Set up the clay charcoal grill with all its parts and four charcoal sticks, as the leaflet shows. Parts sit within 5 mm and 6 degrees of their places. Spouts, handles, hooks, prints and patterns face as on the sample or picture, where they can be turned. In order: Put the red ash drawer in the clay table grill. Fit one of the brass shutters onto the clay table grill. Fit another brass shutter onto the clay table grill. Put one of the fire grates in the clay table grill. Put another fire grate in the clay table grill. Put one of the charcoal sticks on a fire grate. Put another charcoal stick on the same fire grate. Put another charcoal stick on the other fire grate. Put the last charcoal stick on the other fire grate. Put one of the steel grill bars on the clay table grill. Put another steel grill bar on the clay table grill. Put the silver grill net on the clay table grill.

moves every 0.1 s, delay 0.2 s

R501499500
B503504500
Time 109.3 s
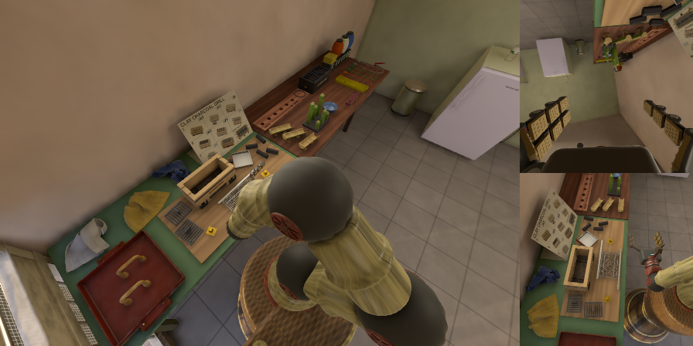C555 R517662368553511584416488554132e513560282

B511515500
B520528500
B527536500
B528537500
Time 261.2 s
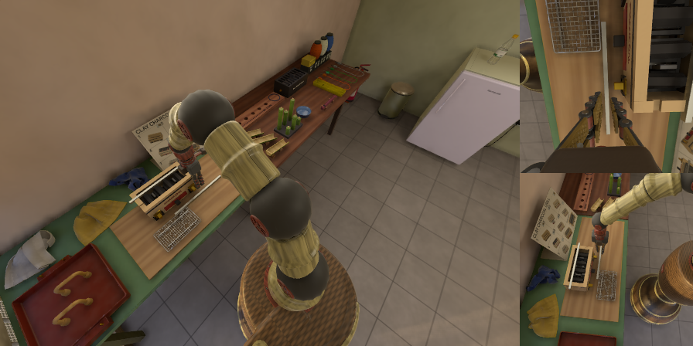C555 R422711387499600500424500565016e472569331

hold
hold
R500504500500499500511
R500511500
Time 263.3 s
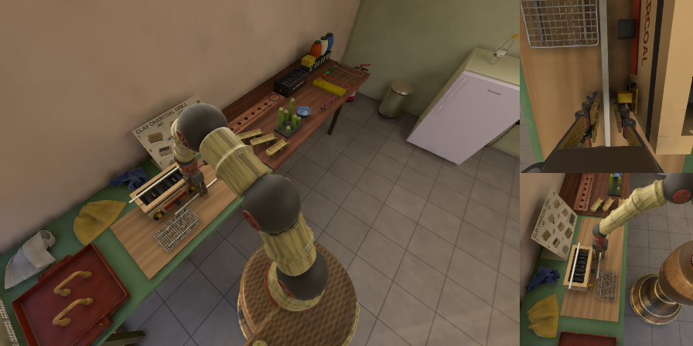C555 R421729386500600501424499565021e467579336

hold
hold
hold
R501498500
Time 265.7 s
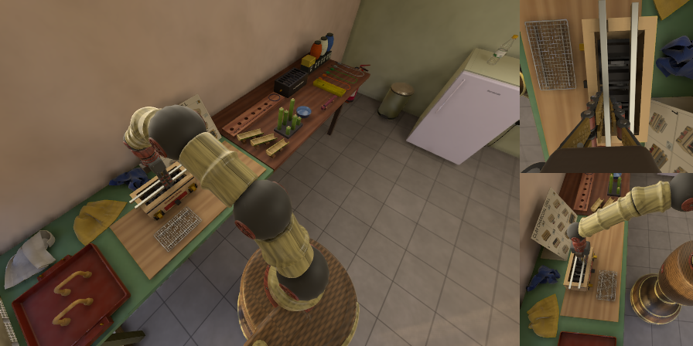C555 R389700381500600500424500566011e458573326

hold
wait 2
R501499499
R501500499500501500500
R501500499
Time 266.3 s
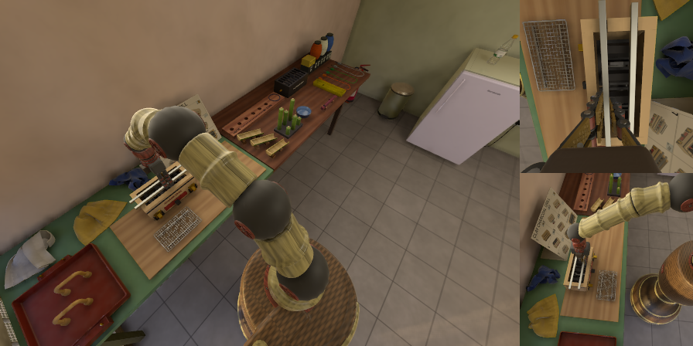C555 R389701381500600501424499566011e458574326

R501500499
R501501499
R502503500
R502503500
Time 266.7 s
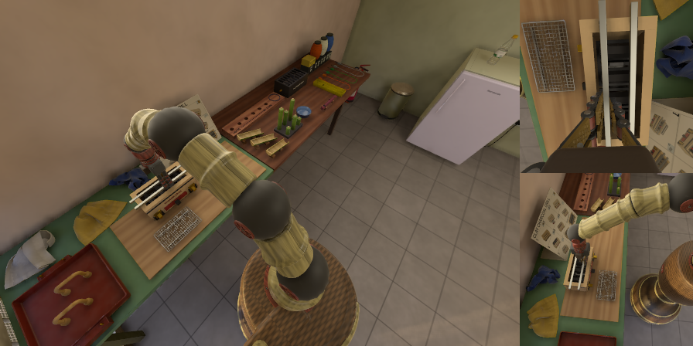C555 R388702381500600501425500566011e457574326

R502503500
R501501500
R502500500
hold
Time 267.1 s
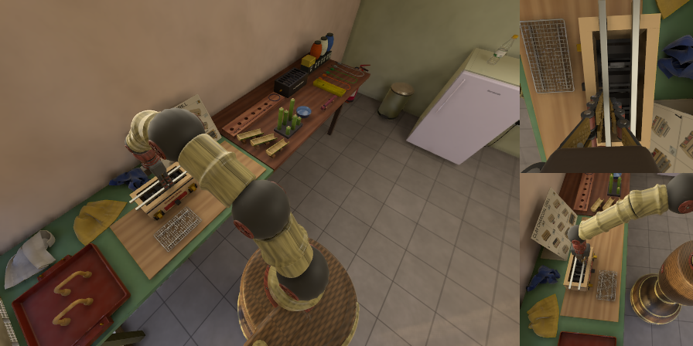C555 R388703381500600500425500566011e457575327

hold
R501500500501500500510
R501500500501500500505
hold
hold
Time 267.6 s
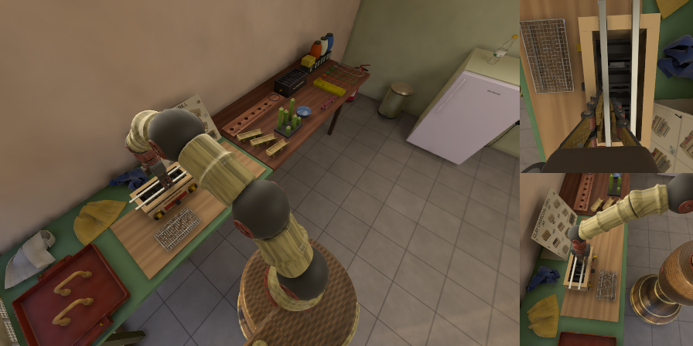C555 R388703381499600501425499566011e457575327

R502497499
R503493499
R502486499
R501479500
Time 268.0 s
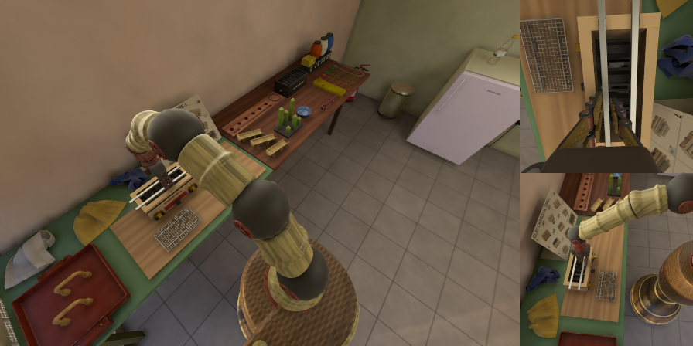C555 R388703381500600501425499566016e457575327

R500478501
R500482501
R501490500
R501495500
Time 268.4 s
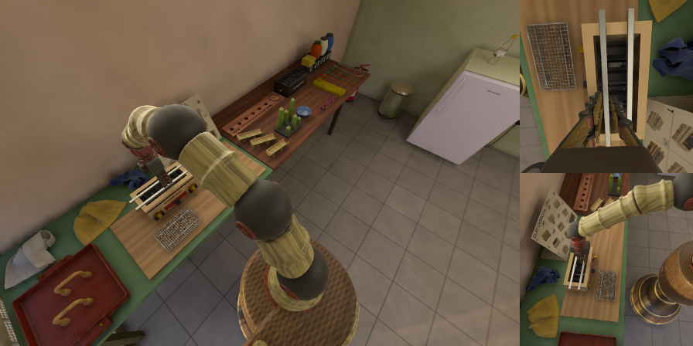C555 R388696381500600501425499566016e458572325

hold
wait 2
R504498495500500500540
R505498489500500500540
R508498480500500500540
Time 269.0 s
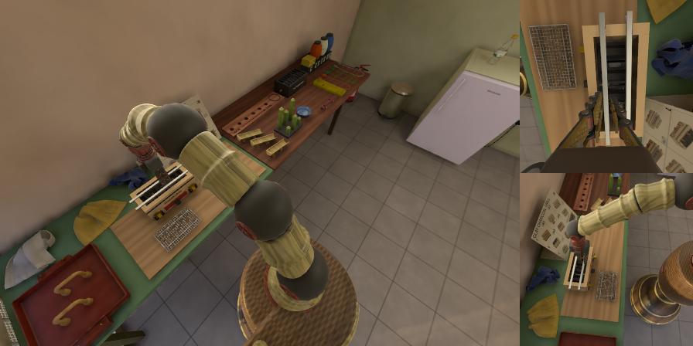C555 R388695381500600501425499566016e459571325

R511497472500500500540
R514497462499499500540
R516497455499499501540
R518499451499499500540
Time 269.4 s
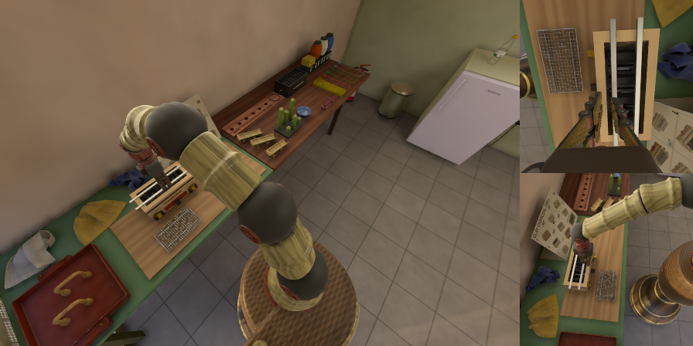C555 R391695374500600501425499566018e461567321

R518501451500500500540
R516508456500500500540
R515516462499500500540
R512525470499499500540
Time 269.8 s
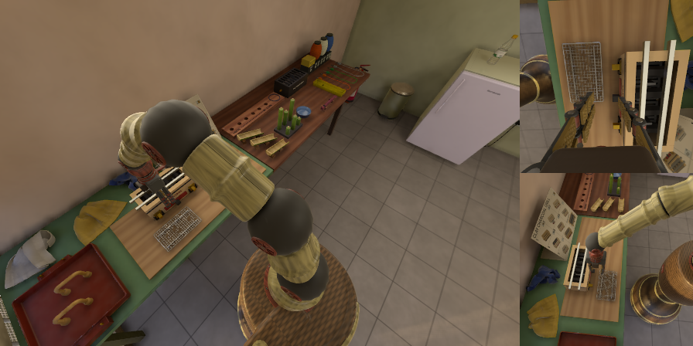C555 R396695355499600501424499565051e465559311

R510532477499499500540
R507533484499500500540
R505530490499500500540
R503521494500500500540
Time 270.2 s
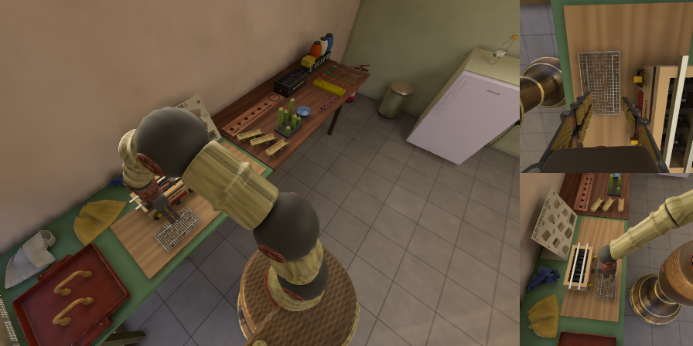C555 R401705342499600501424499565057e464560307

R503513495500500500540
R502504498500500501540
R502501499500500500540
R502498500500500500536
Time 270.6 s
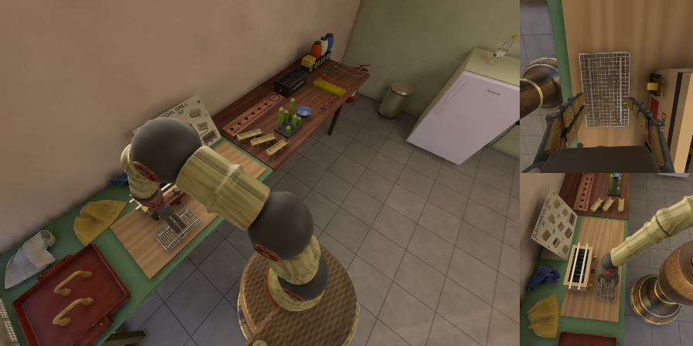C555 R402716338500600501424499565087e460565308

R501498500
hold
hold
hold
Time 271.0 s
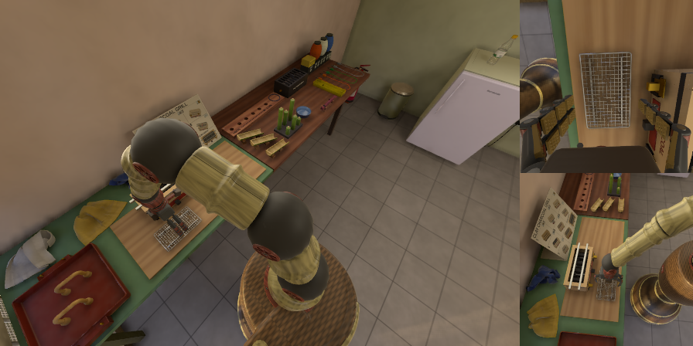C555 R402716338500600500424500565122e460565308

hold
R501504500
R500511499
R500521499
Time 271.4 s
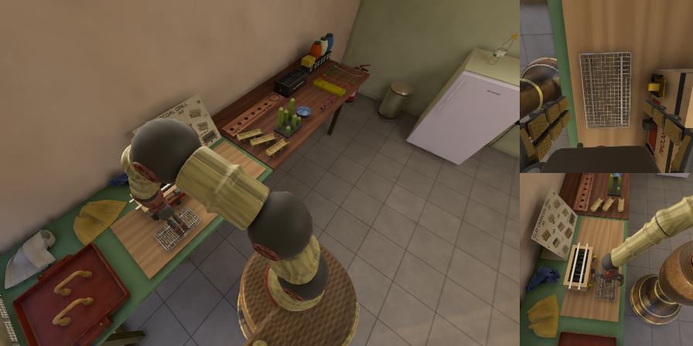C555 R402716338500600500424500565132e460565308

R500526499500500501500
R502526499
R501520500
R501512500
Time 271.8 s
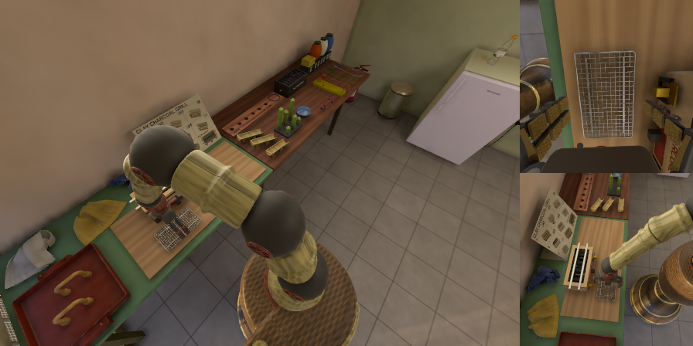C555 R402726338500600500424500565132e456571310

R502506500
hold
hold
hold
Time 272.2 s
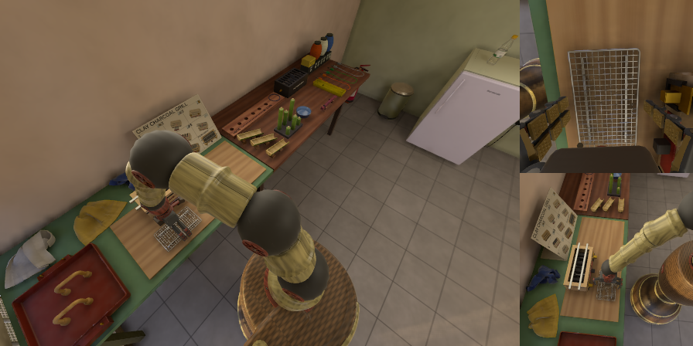C555 R402731338499600500424499565132e454575311

R501498500500500500478
hold
hold
hold
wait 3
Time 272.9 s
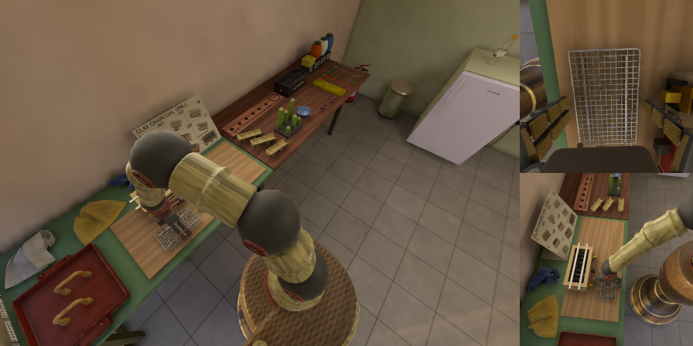C555 R401731338499600500424499565128e454575311

hold
hold
R501496499500500500493
R501491500
R501482501500500501504
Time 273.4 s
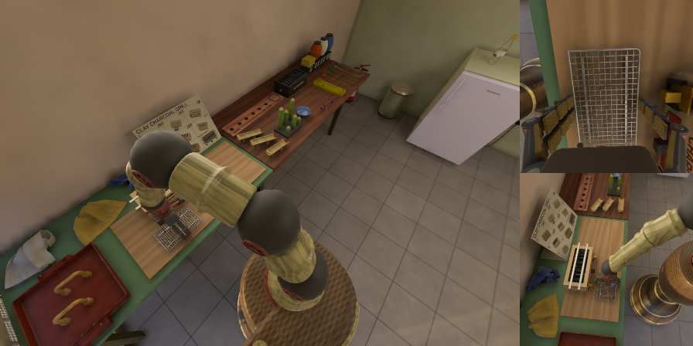C555 R401731338499600500424499565115e454575311

R500474502
R499464504500500500500
R497456506
R495450510
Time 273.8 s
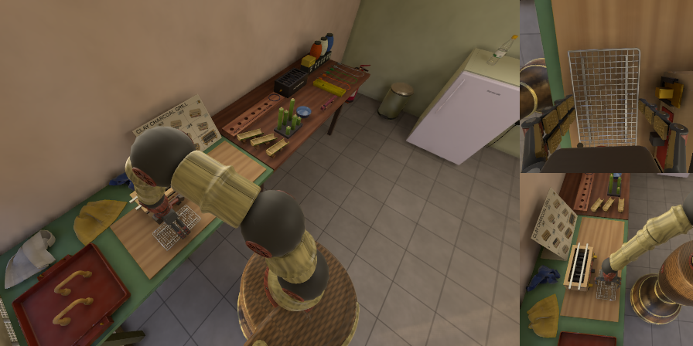C555 R402725338498600500424499565115e457571310

R494451514
R491457521
R488466529
R484478537
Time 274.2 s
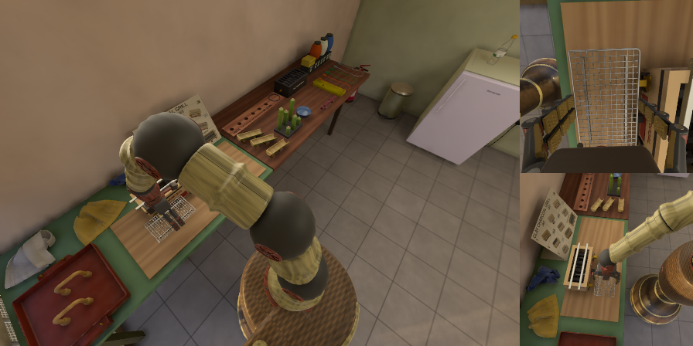C555 R399707342499600500424499565115e463561308

R480487544500501500500
R478494549
R477497550
R479500547
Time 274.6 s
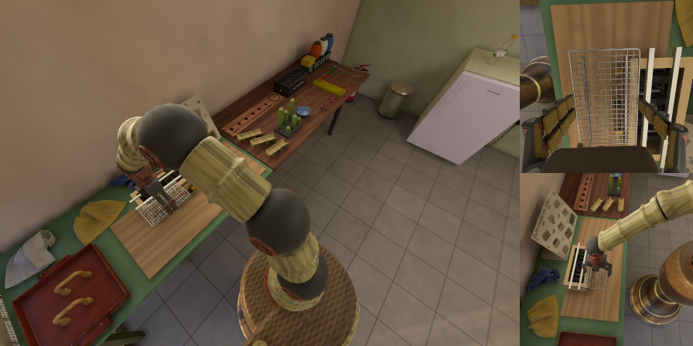C555 R393697357500600500424500565115e462562313

R482503542
R486505532
R491506523
R495506513
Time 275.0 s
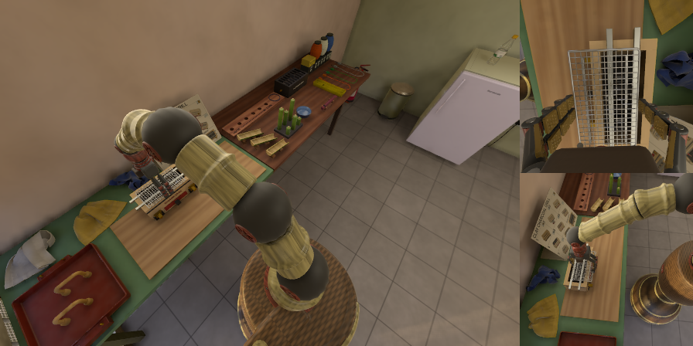C555 R384698376500600499424501565115e456573323

R499505505
hold
hold
R501498500
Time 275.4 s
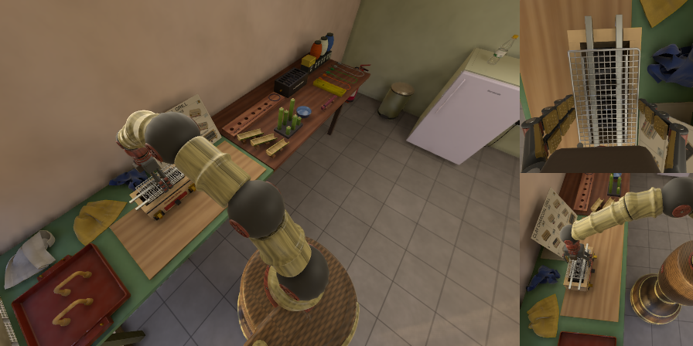C555 R381701382500600500424500565115e454578327

hold
hold
hold
R501498499500501500500
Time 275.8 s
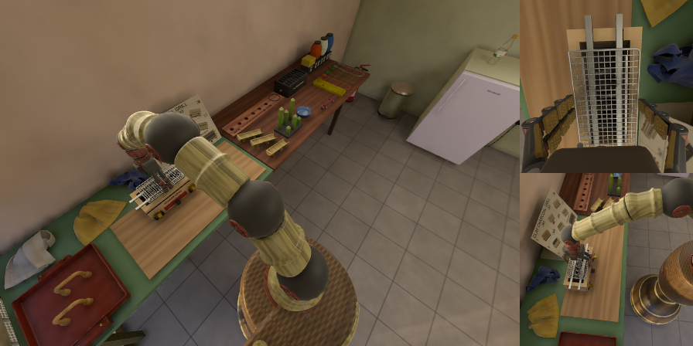C555 R381701383499600500424499565115e454578328

hold
R501499499
R501500500
R501501500
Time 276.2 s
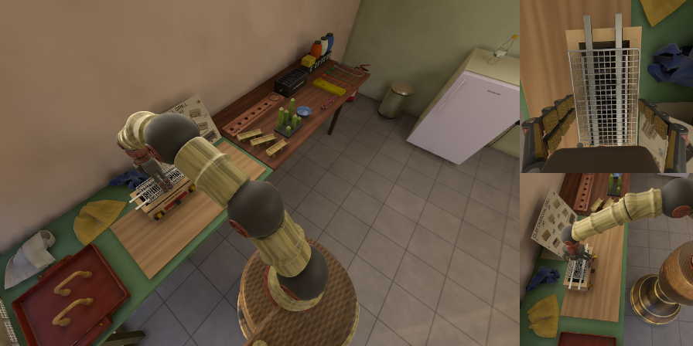C555 R381701382500600500425500566115e454578328

R501501500
R501501499
R501502499
R502503499
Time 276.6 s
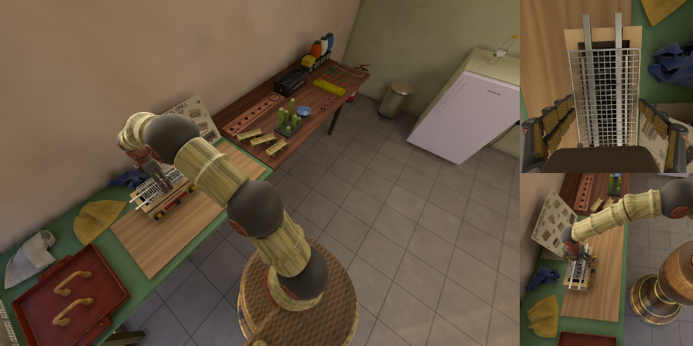C555 R381702382500600500425500566115e453579328

R502504500
R502503500
R501502500
hold
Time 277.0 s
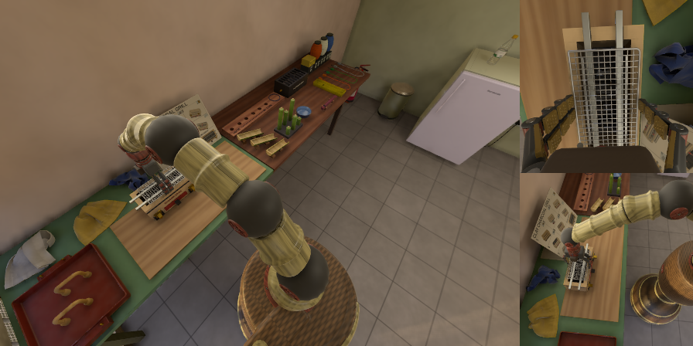C555 R381705382500600500425500566115e453580328

hold
hold
R502500499500500499517
hold
hold
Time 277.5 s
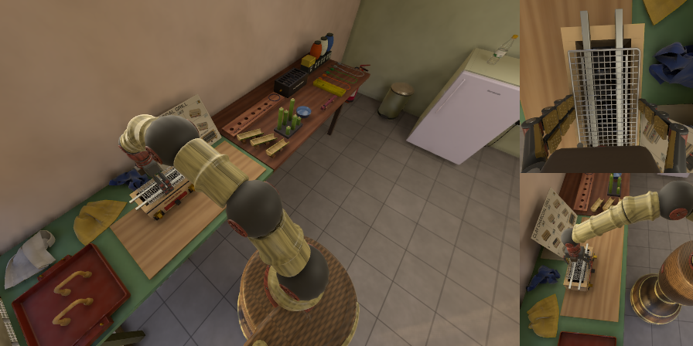C555 R381705382499600500425499566115e452581328

hold
R502499500500500500500
hold
R502497500
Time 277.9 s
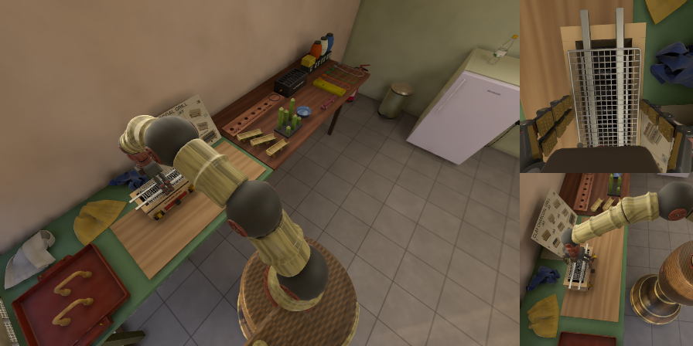C555 R381706382500600500425500566126e452581328

hold
R501496500
R501493500
R502487499
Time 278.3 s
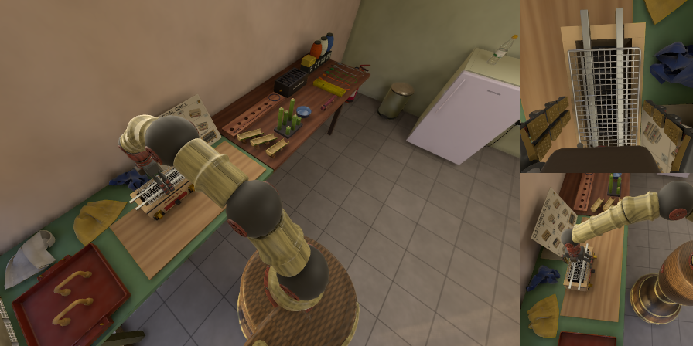C555 R381706382500600500425500566132e452581328

R504479498
R508471494
R514465490
R522462484
